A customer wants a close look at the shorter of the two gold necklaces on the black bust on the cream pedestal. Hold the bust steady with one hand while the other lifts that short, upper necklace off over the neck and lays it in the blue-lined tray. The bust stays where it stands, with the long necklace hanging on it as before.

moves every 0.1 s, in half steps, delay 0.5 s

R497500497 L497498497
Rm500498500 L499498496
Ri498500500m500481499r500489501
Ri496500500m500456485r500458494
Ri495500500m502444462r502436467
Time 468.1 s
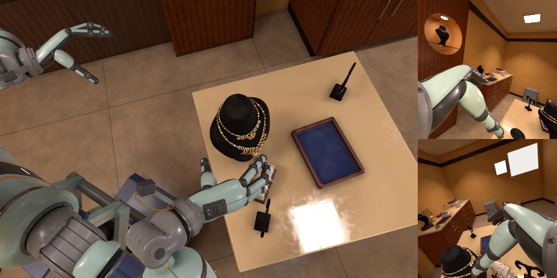C566 R504638301517559579598483492096t515488623i521606624m504606625r487607622e489677213 L425638371582557497467543416096t515512623i521394624m504394625r487393622e328662402

Rm502458456r503448447
Ri498500500m502482468r502477457
Rm501496486r501496478
Rm500499494r500499493
Ri499500500m500500496r500500495
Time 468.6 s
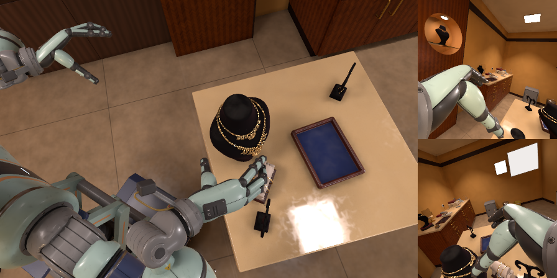C566 R504638301517559579598483492086t515488623i518605624m504573618r487578620e489677213 L425638371582557497467543416096t515512623i521394624m504394625r487393622e329662402

R505498493500498500500t500503501i500496501m500500497r500501496 L504500492504500499500t500497501i500503501m500504500r500504500
R517500489501492502500t500507501i500493501 L511504488513502497500t500496501i500505501m500505500r500505500
R530504483503488503500t500510501i500490501 L522508482523504497500t500495501m500505500r500505500
R542508478502484506500t500511500i500490500 L531512477532506497500t500496501i500505500m500505500r500505500
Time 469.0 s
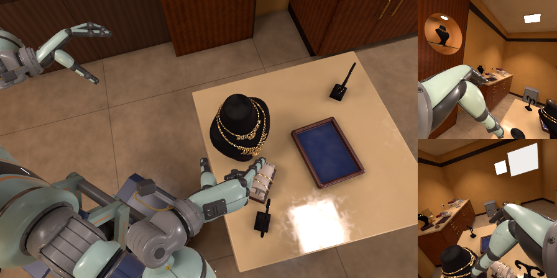C566 R504638301517559579598483492072t515488623i516605624m506544578r490540571e489677213 L425638371582557497467543416096t515512623i521394624m504394625r487393622e329662402

R548510476502482506500t500509499i500490496 L535514474536506496500t500495500i500504500m500505500r500505500
R547510479501480504500t500509495i500490491 L535514474535506495500t500487502i500507501
R546510480503480503500t500511488i500490487 L532514473535506495500t500499500i500501500m500501500r500501500
R544510482504482505500t501512484i501491486 L532516476536506494500t500497500i500502500m500502500r500501500e506520498
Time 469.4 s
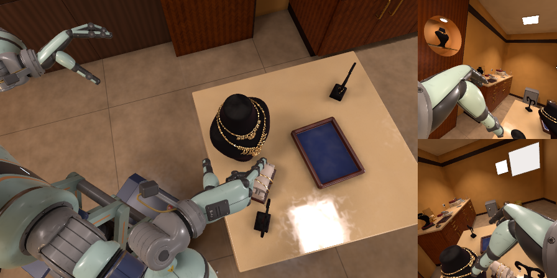C566 R507638300513559580599483496064t515493624i515599625m506544575r490540566e488682212 L426639370583556500467548419096t515509624i521399625m504398625r488397622e330663402

R544512484502482506500t501509487i501491491 L534516475536508494500t500485501i500509501m500506500e503518497
R544512487501482504500t500505493i500497496 L534516475535508495500t500502499i500499500m500501500e505518496
R539512491501482504500t500503497i500497499 L534516472535506495500
R533516496502482506500t500504499i500498500 L534518472536506496500m500497500
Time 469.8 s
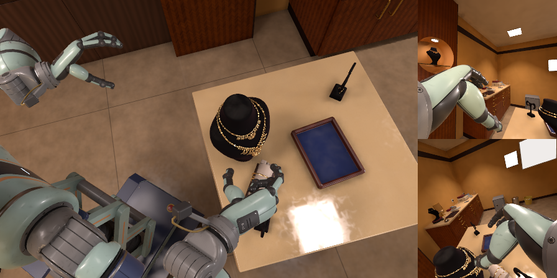C566 R516640296500559581599487509043t515506622i515585619m506544575r490540566e485689213 L434642366584553511465568435081t515500625i521405626m504403625r488403622e336665401

R529518504502482506500t500505499i501494498m500500499r500500499 L533520470536508496500
R523518512503482503500t500501500i500499500r500499500 L533522468536508494500
R517522520503482503500t500502500i500497499r500500499 L532528460536506494500e516516494
R512524524502482506500t500499500i500502501r500500501 L533532452535506495500
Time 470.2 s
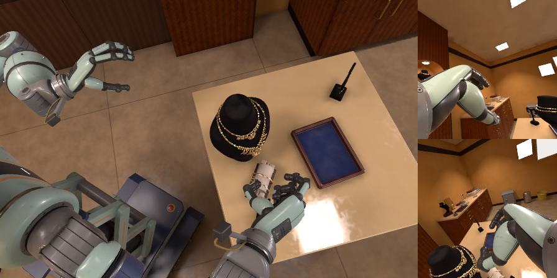C566 R526643293487557581597491523028t516517607i516576608m506544575r490540566e484691213 L442645362587545519466584457073t515495626i521408626m504406625r488403622e340667400

R509526529502484506500m500500501e511478501 L533536442535508495500
R504528533501484504500t500499500 L532542435535508495500
R498530535501484504500 L531548431536506496500e536524481
R495530538503484503500 L531550431536506496500e539520478
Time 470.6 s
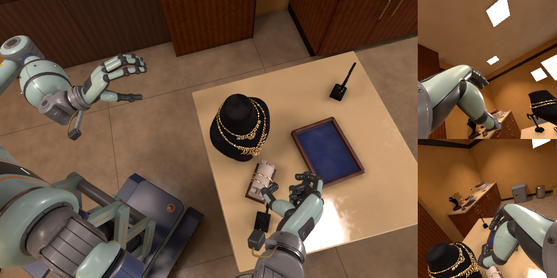C566 R531648296473555579593494536022t516520606i517572607m506544574r490540566e485691214 L449650356589536527468593483084t515503624i521404626m504404625r488403622e345670398

R492530540503486503500 L531548431535508495500e538516477
R488530539501488504500 L532550432535508495500e537518475
R485528536503488503500 L536546437535506495500e538508477
R484528534503490503500 L538544445533506496500e537506475
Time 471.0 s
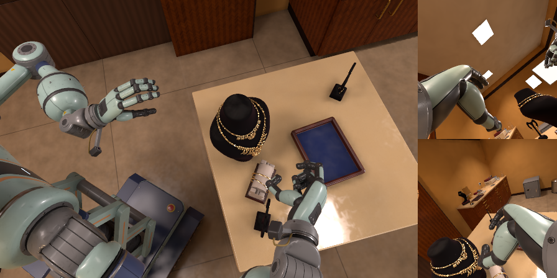C566 R533654303461554575588497548023t516520606i517573608m506544575r490540566e486689215 L456658344592525530471595509084t515503624i521404626m504404625r488403622e354675394

R484528531503492503500 L545538460529506497500e532500479
R480528529501492502500 L553536477526506497500e528500480
R482526525501494502500 L551526489520504496500e519506485
R486516517501496502500 L537516495514504499500e505522488
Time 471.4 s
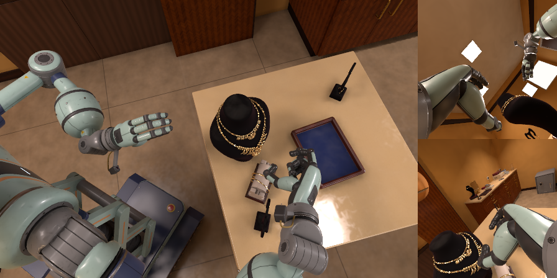C566 R531660311452552571583499556023t516520606i517573608m506544575r490540566e487689216 L464669330594514531475590535084t515503624i521404626m504404625r488403622e364678388

R489508509 L522508498e496522495
L506502498
L499498496500500500500
hold
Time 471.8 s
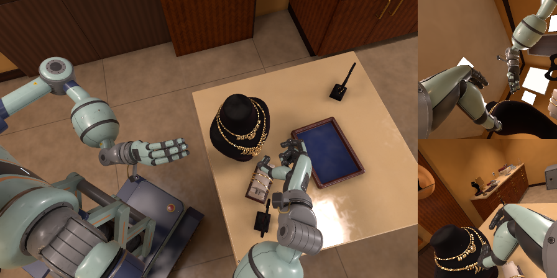C566 R528667318447550568579500561023t516520606i517573608m506544575r490540566e487690217 L475677324595504530479581554084t515503624i521404626m504404625r488403622e371679383

hold
hold
R495498497
R493496495 L496496495
